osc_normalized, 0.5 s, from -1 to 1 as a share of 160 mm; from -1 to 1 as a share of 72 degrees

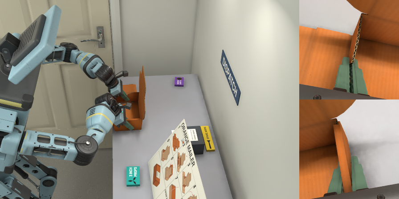R 556 60 875, 56 1 -83, 1 -100 0, 9. L 542 270 880, 53 1 -85, 0 -100 -1, 2. Base. Camera 540 -1266 2200, 6 75 -65, 100 -8 0

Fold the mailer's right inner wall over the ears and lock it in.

[-0.002, -0.004, -0.027, 0.000, 0.000, 0.000, 0.86, 0.000, 0.000, 0.000, 0.000, 0.000, 0.000, 0.99, 0.000, 0.000, 0.000]
